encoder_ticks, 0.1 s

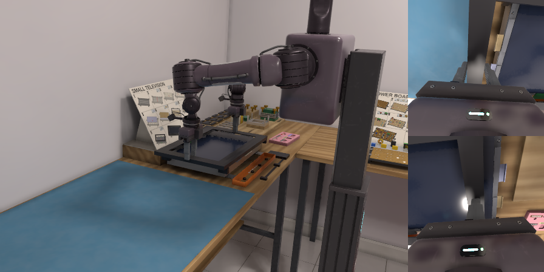R joints 90 61 -111 84 -68 2 113, 490 -400 77, 0 0 -100, 0 -100 0, 0. L joints 81 17 -99 81 -77 -7 154, 490 48 77, 0 1 -100, -1 -100 -1, 40. Torso joints 805. Base. Camera -223 1308 604, 44 -85 -29, -88 -47 3
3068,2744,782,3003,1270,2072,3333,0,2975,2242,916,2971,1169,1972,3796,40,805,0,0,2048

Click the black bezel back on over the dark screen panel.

3067,2744,781,3000,1271,2072,3332,1,2973,2251,922,2976,1175,1976,3796,31,805,0,0,2048
